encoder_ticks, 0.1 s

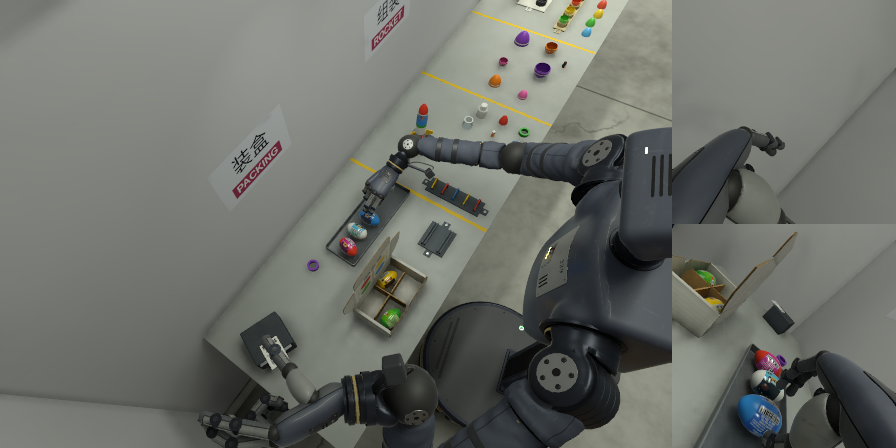R joints 29 30 -26 64 99 -63 -92, 579 -189 875, 22 36 -91, 20 89 40, 47, tips 15 16 124, 24 78 125, 7 78 126, -10 40 66, -21 39 59. L joints 44 52 7 131 10 -87 109, 509 433 1486, 99 -11 -2, -11 -97 -22, 96, tips 15 12 123, 23 -106 124, 6 -106 125, -10 -40 66, -22 -39 60. Torso joints 812. Camera 328 412 2030, 26 -38 -89, -90 -42 -9
2375,2389,1746,2772,3175,1332,1007,47,15,16,124,24,78,125,7,78,126,-10,40,66,-21,39,59,2554,2638,2123,3537,2166,1053,3288,96,15,12,123,23,-106,124,6,-106,125,-10,-40,66,-22,-39,60,812

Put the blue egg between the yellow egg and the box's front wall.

2381,2358,1744,2719,3171,1340,967,47,15,16,124,24,78,126,7,78,125,-10,40,66,-22,39,59,2555,2638,2123,3538,2166,1052,3288,96,15,12,123,23,-106,124,5,-106,125,-10,-40,66,-21,-39,60,812
